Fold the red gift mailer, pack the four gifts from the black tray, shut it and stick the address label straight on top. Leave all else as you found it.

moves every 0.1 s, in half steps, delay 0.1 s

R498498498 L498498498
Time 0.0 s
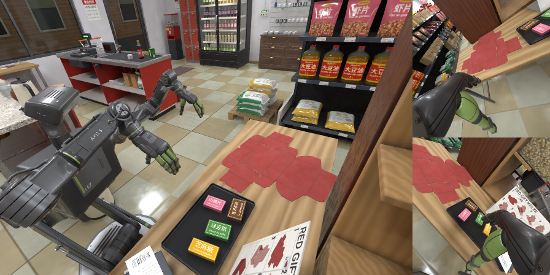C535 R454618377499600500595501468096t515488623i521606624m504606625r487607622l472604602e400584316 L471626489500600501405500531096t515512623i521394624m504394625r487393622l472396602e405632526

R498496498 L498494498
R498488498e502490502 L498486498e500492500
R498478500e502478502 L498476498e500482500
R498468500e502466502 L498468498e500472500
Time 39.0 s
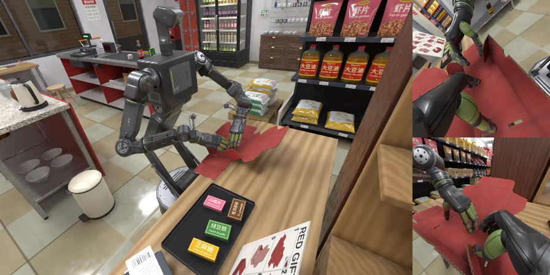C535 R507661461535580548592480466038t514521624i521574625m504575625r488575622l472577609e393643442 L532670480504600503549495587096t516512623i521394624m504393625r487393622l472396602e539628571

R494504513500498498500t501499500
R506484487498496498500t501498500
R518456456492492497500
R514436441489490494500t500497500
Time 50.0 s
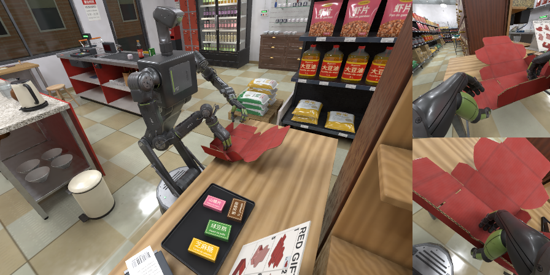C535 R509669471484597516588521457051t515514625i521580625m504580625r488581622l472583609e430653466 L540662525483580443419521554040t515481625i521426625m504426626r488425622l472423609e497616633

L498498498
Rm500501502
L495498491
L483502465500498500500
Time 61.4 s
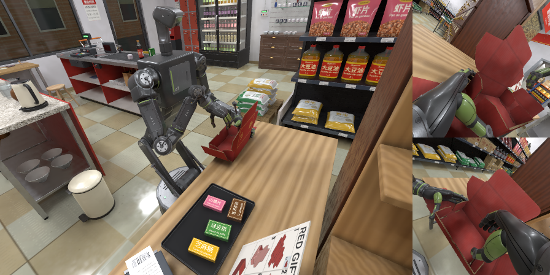C535 R510636468501600505599500489052t515513624i521580625m504581626r488581622l472583609e441642440 L537665494450517415415509552096t515534608i521371608m504374611r488376610l472382591e489648599

R502500500 Lt500498502l500499500
Lt500499500i500502501l500501501
R502500498 Li500501501m500499500
Ll500501501
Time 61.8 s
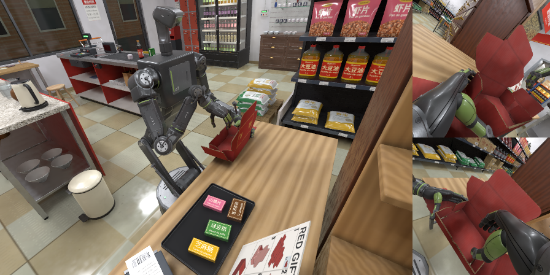C535 R510636469501600505599500488052t515513624i521580625m504581626r488581622l472583609e441642440 L537665494450517415415509552096t515534609i521372609m504375612r488377611l471380589e489648599

Lt501499501i500501500
hold
Li500501500
Rt500498500i500503501m500501500r500499500 Li500501501
Rt500491501i501510501m500507500r500488496l501495500
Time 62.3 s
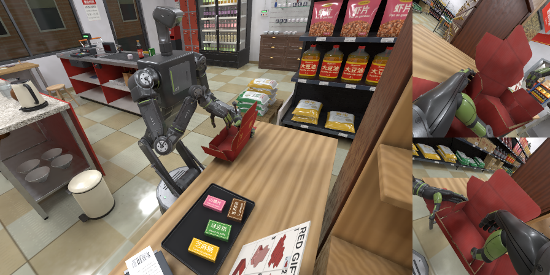C535 R510636469501600505599500488052t515513624i521580625m504581626r488581622l472583609e441642440 L537665494450517415415509552096t515535608i521371608m504374612r488377611l471381590e489648599

Rt500482500i502519500m501516500r501469481l504473494
Rt500478499i502520499m502521500r502461456l507457473
Rt500483498i502512499m502518500r502473452l505464457
Ri501507498m501511499r501491466l502484459
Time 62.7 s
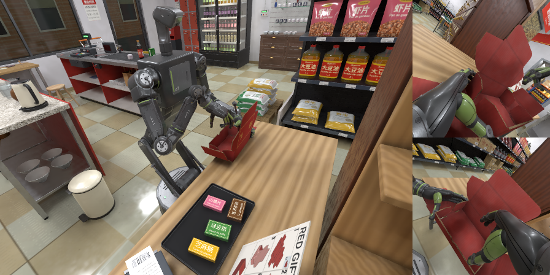C535 R510636469501600505599500488092t515493624i523602625m505599626r489543590l478545593e441642440 L537665494450517415415509552096t515535608i521371608m504374612r488377611l471381590e489648599

Rm501504499l500498479
Rr500501496l500502493
R498500498500498500500t500504501i500497500m500495500l501501497 Lt500498501i500503502
R489494478503492492500t500516501i500490500m500488500 L498512500495500505500t500495503i500506503m500501500l499498498
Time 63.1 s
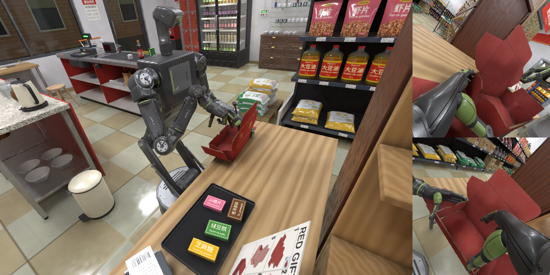C535 R510636469501600505599500489096t515488623i523602626m506606625r490540567l478539562e441642440 L537665494450517415415509552096t515535608i521371608m504374612r488377611l471381590e489648599

R476486456506484483500t500516501m500488500 Li500506504
R469484447507482477500t500513500m500488500l500500499 L498512500495500503500i501505503l499499499
R469484445505480477500t500512500i500493499m500488500 L498512500494500503500m500501501
R469484445505480477500t500514500i500490500m500488500
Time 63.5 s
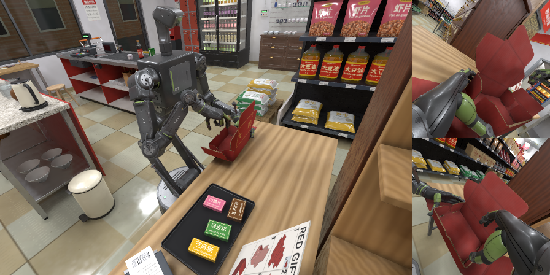C535 R505634460513599510599487500071t515505624i523591626m506591625r490540566l479539560e428642435 L537665494450517415415511552096t516533609i521373609m504375612r488377611l471379588e489648599

R471484447507480477500t500513500i500489500m500488500
R471486447507480479500t500511500i500489500m500488500e416488494 Lt499497502
R473488446507480479500t500509500i500489500m500488500e425488502
R473492446507482479500t500507500i500488500m500490500e430488506
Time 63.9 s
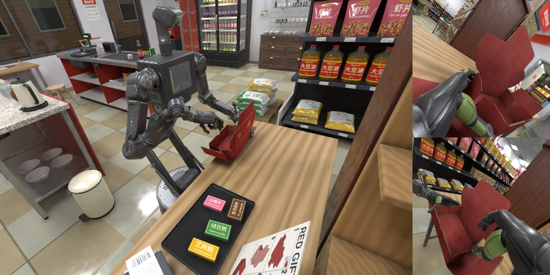C535 R499630448528594518594469514041t515520624i523578626m506576625r490540566l478539560e407639431 L537665494450517415415511552096t516533609i521374609m504375613r488377611l471379588e488648598

R472498444507482479500t501506499i500496499m500496499r500500499l500500499e440492512
R472506444505480478500t500501500i500496500m500497500
R473512446505480477500t501507498i500495499m500496499
R475516446507480477500t502519495i499488498m500490497r500500497l501501498
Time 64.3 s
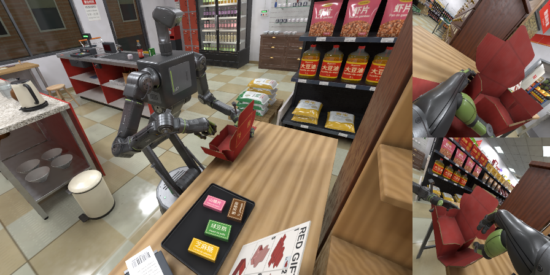C535 R492630436540587527585453525027t515526624i523569625m506568625r490540566l478539559e394637433 L537665494450517415415511552096t516533609i521374609m504375613r488377611l471379588e488648598

R475520448507480479500t500503500i500498500m500499500r500500501l501500500 Lt498497502i502503502
R477526450505480478500t499494502i501503501m500503501
R479532451505480478500r500500502
R484540457505480478500l500500501
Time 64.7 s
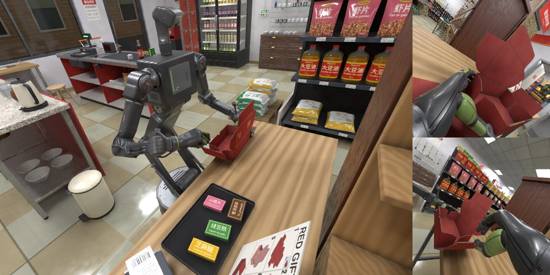C535 R487634425550577539570437533020t515530624i524566625m506566625r490540566l479539559e392639436 L537665494450517415415511552096t516533609i521374609m504375613r488377611l471379588e488648598

R490550468505480478500i500501500
R497558479505480478500t500499500
R503564490505480478500
R508566497505482480500 Lt498498502
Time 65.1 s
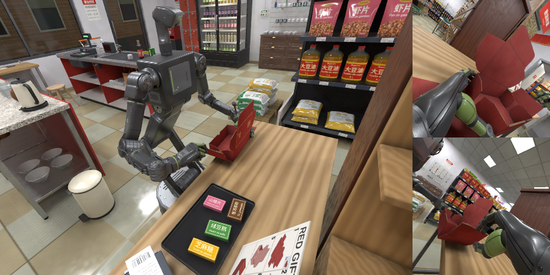C535 R485645419556565550552424539025t515527624i524567625m506567625r490540566l479539560e398641437 L537665494450517415415511552096t516533609i522374609m504375613r488377611l471379588e488648598

R510568503504486486500
R514558514501490494500
R519544525498492500500 Lt498496502i501505503m500501501r500502502l500501501
R527524536498492502500
